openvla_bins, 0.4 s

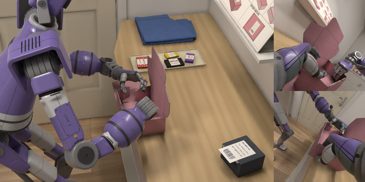R -4 157 1811, 0 79 61, -22 -60 77, 9, tips 14 37 123, 16 60 125, 3 61 124, -12 61 122. L -15 -6 1946, 13 74 -66, -96 27 11, 56, tips 18 -12 125, 21 -83 125, 4 -84 125, -10 -86 121. Base. Camera 2023, 0 -79 -61

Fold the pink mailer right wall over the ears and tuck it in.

128 124 125 128 128 128 75 129 121 129 131 137 128 129 136 128 128 133 128 128 128 128 128 128 128 153 128 128 128 128 128 128 128 128 128 128 128 128 128 128 128
